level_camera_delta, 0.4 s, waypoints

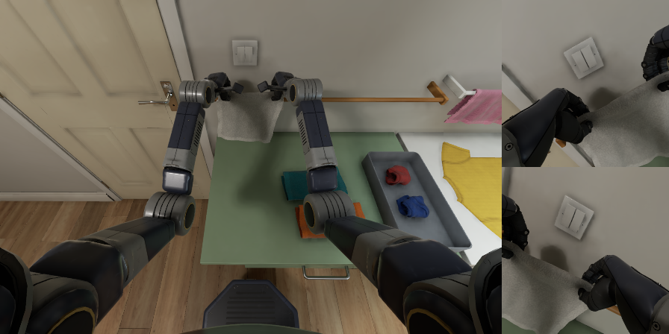R 83 464 636, -20 91 37, 0 -38 93, 6, tips 16 39 122, 21 59 124, 4 60 124, -13 59 121, -28 60 109. L -83 466 636, 21 90 38, 0 39 -92, 5, tips 16 -39 122, 21 -59 125, 4 -60 125, -12 -59 121, -28 -59 109. Base. Head 0 55. Camera 1559, 0 82 57, 100 0 0

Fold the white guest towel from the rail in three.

R500496499501500500496t500502499i500498499m500499500r500501501l500500500 L500496500501500500495t500496499i500501499m500501500r500500500l500501500 B500500500
